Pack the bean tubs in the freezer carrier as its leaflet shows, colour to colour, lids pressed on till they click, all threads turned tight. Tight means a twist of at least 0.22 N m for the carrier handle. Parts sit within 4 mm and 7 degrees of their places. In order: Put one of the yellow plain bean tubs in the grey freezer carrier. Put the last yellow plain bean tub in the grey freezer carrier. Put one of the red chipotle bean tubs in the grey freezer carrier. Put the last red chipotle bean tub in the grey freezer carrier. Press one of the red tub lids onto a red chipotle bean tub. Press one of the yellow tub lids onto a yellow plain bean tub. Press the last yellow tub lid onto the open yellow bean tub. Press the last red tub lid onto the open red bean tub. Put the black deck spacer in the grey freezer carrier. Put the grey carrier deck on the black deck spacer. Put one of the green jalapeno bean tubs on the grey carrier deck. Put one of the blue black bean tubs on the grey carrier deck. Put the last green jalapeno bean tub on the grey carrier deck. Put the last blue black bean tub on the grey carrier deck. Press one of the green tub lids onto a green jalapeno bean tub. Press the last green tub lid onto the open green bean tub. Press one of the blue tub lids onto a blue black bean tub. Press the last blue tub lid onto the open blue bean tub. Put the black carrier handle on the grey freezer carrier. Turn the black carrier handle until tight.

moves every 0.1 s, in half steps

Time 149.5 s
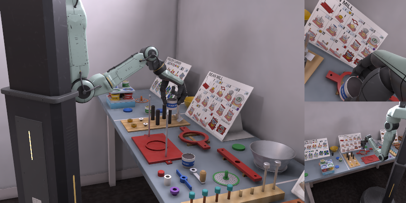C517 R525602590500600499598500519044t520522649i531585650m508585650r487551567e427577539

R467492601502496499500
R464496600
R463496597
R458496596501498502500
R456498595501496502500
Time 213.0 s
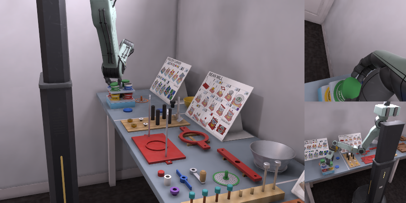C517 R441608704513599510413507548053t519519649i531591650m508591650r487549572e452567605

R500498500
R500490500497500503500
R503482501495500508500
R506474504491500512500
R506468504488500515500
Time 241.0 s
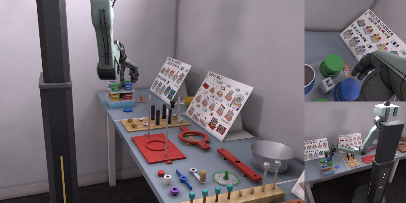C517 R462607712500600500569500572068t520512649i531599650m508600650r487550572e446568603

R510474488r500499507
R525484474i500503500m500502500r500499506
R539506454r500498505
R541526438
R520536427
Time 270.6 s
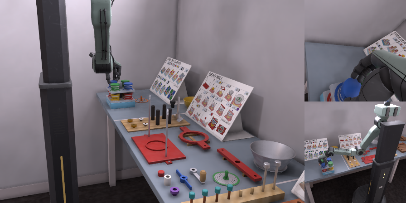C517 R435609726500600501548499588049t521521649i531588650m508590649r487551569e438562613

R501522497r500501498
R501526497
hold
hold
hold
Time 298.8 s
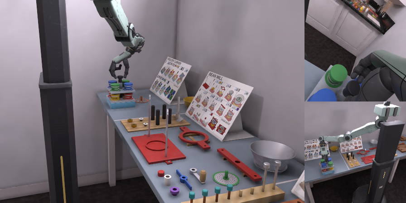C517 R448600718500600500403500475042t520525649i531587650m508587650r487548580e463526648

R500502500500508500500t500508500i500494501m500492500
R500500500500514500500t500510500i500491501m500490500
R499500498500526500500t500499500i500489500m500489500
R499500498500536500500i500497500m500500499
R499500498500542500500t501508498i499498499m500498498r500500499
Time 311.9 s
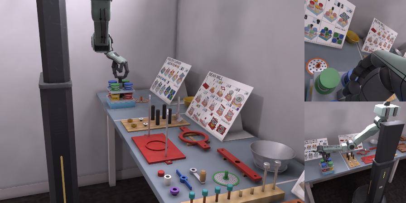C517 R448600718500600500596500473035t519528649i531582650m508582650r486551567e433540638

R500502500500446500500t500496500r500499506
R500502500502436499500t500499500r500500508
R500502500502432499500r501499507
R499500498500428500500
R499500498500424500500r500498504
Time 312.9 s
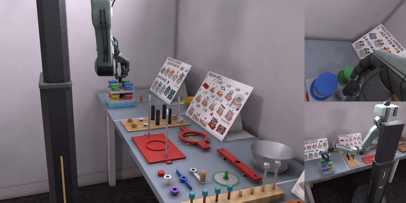C517 R448601718501600499551500586043t519525649i531587650m508587650r487548579e443565608

R500500500503434501500
R500500500501434502500
R501500502499434503500
R501502502499436503500
R501500502501434504500
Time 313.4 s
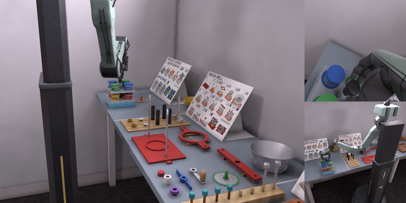C517 R449601718501600500490501600043t519525649i531587650m508587650r487548579e450566606

R500500500501434504500
R500500500499434503500
R500500500499432503500
R501498502499428503500
R501500502498426501500
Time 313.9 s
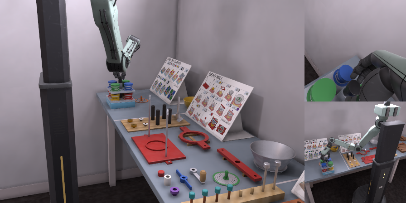C517 R448601718501600501431500573043t519525649i531587650m508587650r487548579e457560616

R500498500498426501500
R499498498497430503500
R500498500497434503500
R500498500498438501500
R500496500500450500500
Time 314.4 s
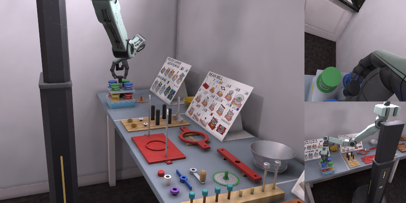C517 R448601718500600500401500515043t519525649i531587650m508587650r487548579e462544634

R500498500500462500500
R500500500498466501500
R500498500498466501500
R498498501500466500500
R497498499500472500500
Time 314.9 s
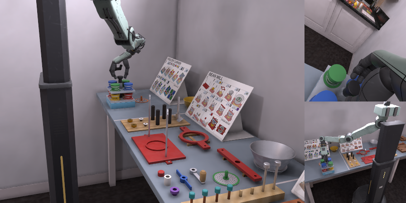C517 R448601719500600500402500480043t519525649i531587650m508587650r487548579e463529646

R499498498499484498500
hold
hold
hold
R500500500500504500500t500503500i500496500m501497500
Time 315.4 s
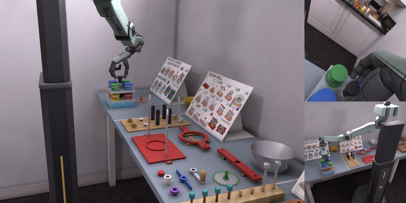C517 R448601718500600500404500473043t519525649i531587650m508587650r487548579e462525649

R502502499500506500500t500506500i500493500m501494500
R502502499500508500500t500509500i500490500m500491500
R500500500500514500500t500510500i500490500m500489500
R500500500500526500500t500499500i499498500m500496500
R500502500500536500500t501505498i499497498m500498498r500500499
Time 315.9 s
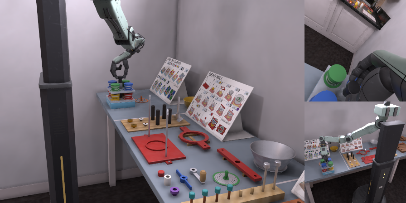C517 R448601718500600500401500486031t519529649i532579651m509580651r487548579e463532644

R502502499501542502500t502512497i498495498m499496497r500500496
R502500499501544502500t503517496i499493498m499494497
R500500500500546500500r500500496
R500500500500556500500i499491498m500492498r500500497
R500500500502566499500r500500497
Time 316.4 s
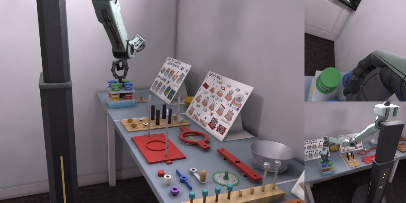C517 R448601719500600499405500531029t519531648i531579650m508580650r487549574e462548630

R499500498502570499500t502515497r500501497
R499500498500572500500
R500500500500574500500m500493497r500501497
R500500500502574499500
R499500498502570499500r500501497
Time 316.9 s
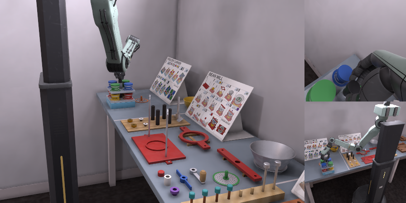C517 R448601719500600500447500585029t519531649i531579650m508579650r487550570e456562613

R500500500500568500500
R500500500499568498500
R500500500499566498500r500501499
R500500500500566500500
R500500500500566500500
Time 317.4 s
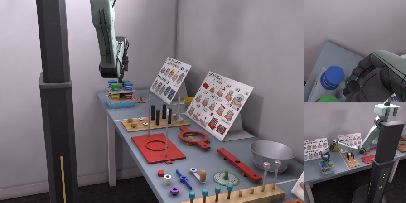C517 R448601719499600500502500600029t519531649i531579650m508579650r487551568e449567605

R500500500499564498500
R500500500499564498500
R500500500499568498500
R500500500499570498500
R500500500499572498500
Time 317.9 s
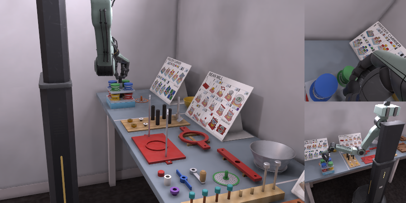C517 R449601719500600500567500575029t519531649i531579650m508579650r487551567e442564610

R502500499500574500500
R502500499500576500500
R500500500497576499500
R500500500497574499500
R502498499498570501500
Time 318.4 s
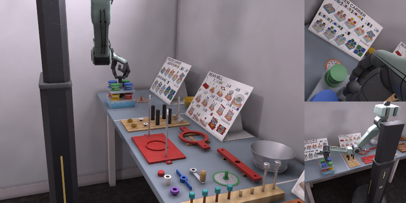C517 R449601719500600500599500512029t519531649i531578650m508579650r487551567e435552626

R501498497500566500500
R499498498500554500500
R500498500498542501500
R502498499498538501500
R499498498500538500500
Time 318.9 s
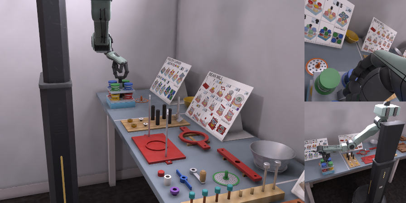C517 R449601719500600500594500467029t519531649i531578650m508579650r487551567e433537641

R500500500500538500500
R500498500498526501500
R499498498498510501500
hold
hold
hold
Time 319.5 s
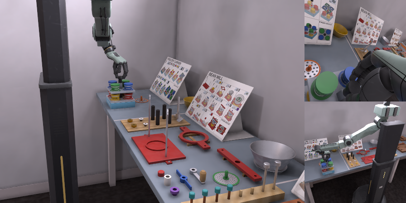C517 R449601719500600500584500446029t519531649i531578650m508579650r487551567e433526648

Rt502515496m500494498
Rt501507499i499496499m500497499
R499498498500496500500t500499500i500501500m499500500
R499498498500492500500m500501500
R499498498500488500500
R500500500500474500500t500499500i500501500m500501500
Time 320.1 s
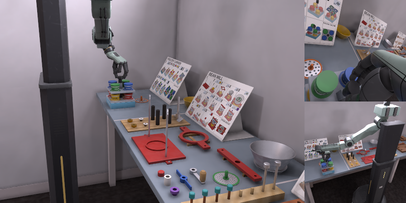C517 R448601718500600500589500454033t519529649i532580651m508581650r487551567e433530646

R500500500500462500500i500501500m500502500
R500500500502456499500t500495500i500506500m500506500r500499501
R500500500502454499500i499508499m500506500r500498506
R502502499500448500500t500497500i499506500
R502502499500438500500i499502500r500499507
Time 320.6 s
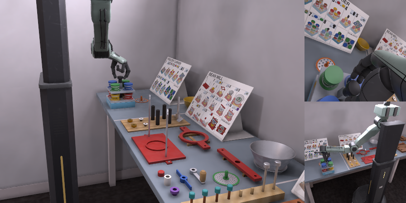C517 R448601719500600499600500498044t519524649i531588650m508587650r487549573e434546633

R502500499502430499500t500501500i500499500r500499506
R500500500502426499500r500499505
R499500498500424500500r500500503
R502500499500424500500r500500502
R502502499503424501500
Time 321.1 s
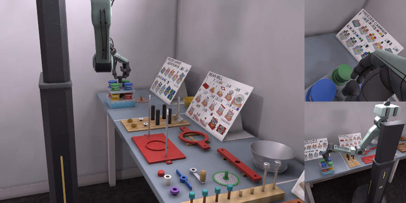C517 R449601718501600499576500564043t519525649i531587650m508587650r487549579e439561615

R500502500503426501500
R500500500503430501500
R500500500501432502500
R501500502501434502500
R501500502501434502500
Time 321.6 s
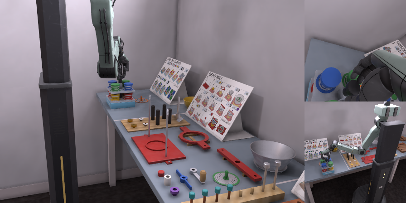C517 R448601718501600500520500598043t519525649i531587650m508587650r487548580e446567605

R501500502501434502500
R500500500501436502500
R500500500499438503500
R501500502499458503500
R501500502499484504500
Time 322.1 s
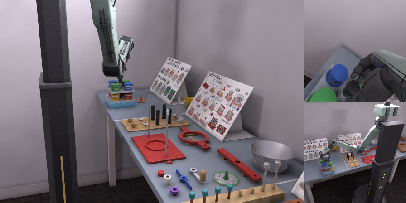C517 R448601719501600500471500596043t519525649i531587650m508587650r487548580e452565608

hold
hold
R500498500500500500500
hold
R500500500t500503500i500497500m500497500
R500502500500504500500t500507500i500493500m500493500
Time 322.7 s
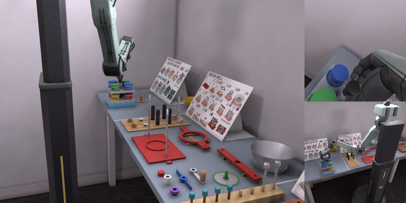C517 R449601719500600500471500596040t519527649i531585650m508586650r487548580e453565608

R500502500500506500500t500510500i500491500m500490500
R497500499500510500500t500511500i500489500m500489500
R500500500500520500500t500501500i500495500m500499500
R500502500500542500500t502506498i499498499m500497498r500500499
R499502498500558500500t503513496i499497498m500495497r500500496
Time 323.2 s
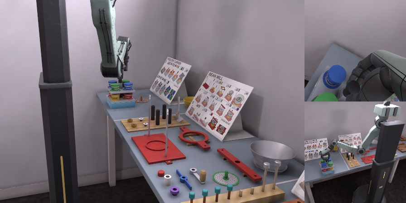C517 R448601719500600500495500600030t518530649i531579650m508580650r487548579e451566606

R501500497500554500500t503518495i498494497m500492496
R502500499500530500500t503516496r500500496
Rr500500497
Rr500500497
Rr500501497
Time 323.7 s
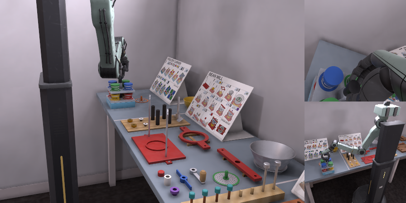C517 R448601718499600500514500599029t518531649i531580650m508580650r487549573e448567605

Rt504521494i499490497m499489496r500501497
R500500500499504498500t505527492i498487497m499486495r500501497
R502500499499506498500r500501497
R502500499500508500500t505528492i498487497
R502500499500518500500t505528491r500501498
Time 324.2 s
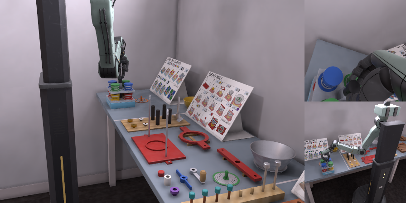C517 R448601718500600500519500598028t519532649i531579650m508580650r487550569e447567605

R502500499500540500500
R500500500500558500500
R500500500500550500500
R502500499499524498500
R502500499499506498500
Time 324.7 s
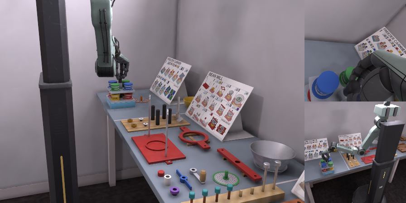C517 R448601718500600500551500586028t517532648i532579650m508580650r487551568e444566607

hold
hold
R502500499500532500500t508528492i497487496r500501500
R502500499500562500500
R502500499500566500500
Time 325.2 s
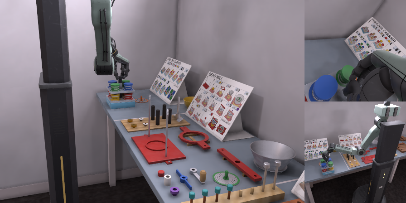C517 R448601719500600501574500568028t516532648i532579650m508580650r487552568e441564610

R502500499499540498500
R504500499497514499500t511528491m499486495
hold
R504500499
R502500499500510500500
